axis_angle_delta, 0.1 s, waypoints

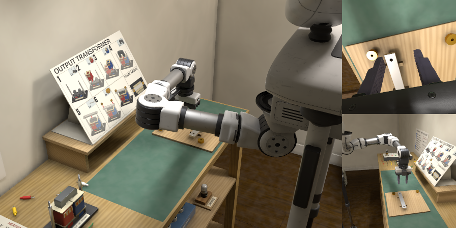R 652 -246 106, 1 1 -100, 100 1 1, 48. Base. Camera 16 1046 1016, 40 -75 -52, -88 -47 0

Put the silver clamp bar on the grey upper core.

position: -0.8 -3.7 -0.6; rotation: -0.50 0.78 -0.38 0.5
base: 0.0 0.0 0.0
